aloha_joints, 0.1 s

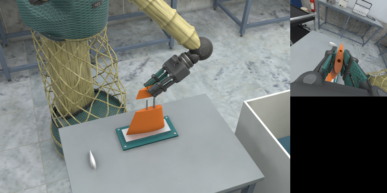R joints 123 6 24 81 119 100 151, 790 -260 249, -34 -77 -54, -92 39 2, 21. Torso joints 704. Camera 1422 -1007 1104, -49 55 -68, 74 67 0
[2.151, 0.106, 0.423, 1.407, 2.075, 1.747, 2.638, 0.19, 0.704]

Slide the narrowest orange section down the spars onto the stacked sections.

[2.145, 0.058, 0.352, 1.362, 2.194, 1.742, 2.650, 0.00, 0.704]
